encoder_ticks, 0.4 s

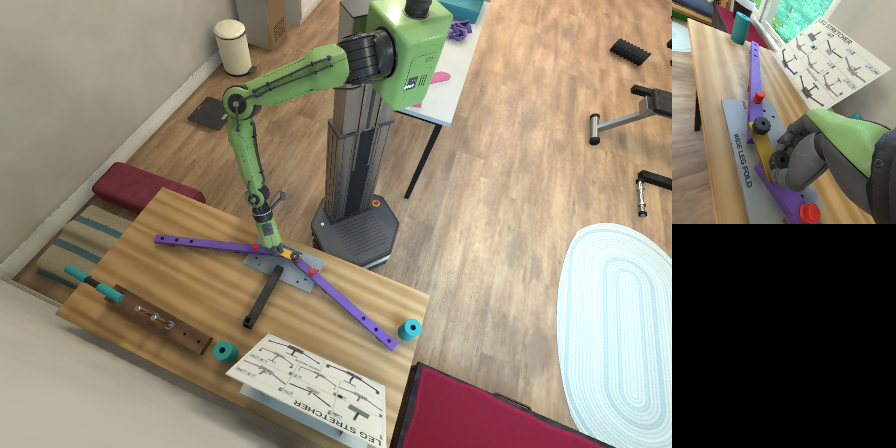R joints -51 62 85 1 68, 226 -517 73, 0 1 -100, 99 -12 0, 24, tips 17 26 124, 24 65 125, 7 64 125, -11 43 56. Torso joints 842. Base. Camera 731 -581 1139, -41 25 -88, 43 90 5
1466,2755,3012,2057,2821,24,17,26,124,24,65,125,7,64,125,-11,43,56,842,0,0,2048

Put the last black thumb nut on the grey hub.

1487,2724,3022,1990,2848,9,20,59,111,21,49,120,6,49,118,-11,43,56,842,0,0,2048
